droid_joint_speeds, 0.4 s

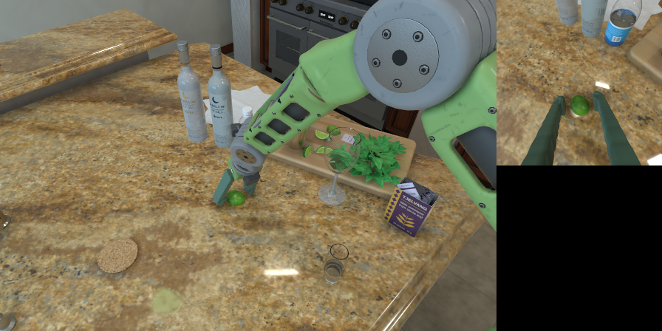R joints 0 49 95 -27 13 -140, 800 -40 26, 41 -11 -91, -26 -96 0, 72. Torso joints 93. Camera 291 328 738, 55 -46 -70, -66 -75 -3

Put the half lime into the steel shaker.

[0.00, 0.00, 0.00, 0.00, 0.00, 0.00, 0.67, 0.000]
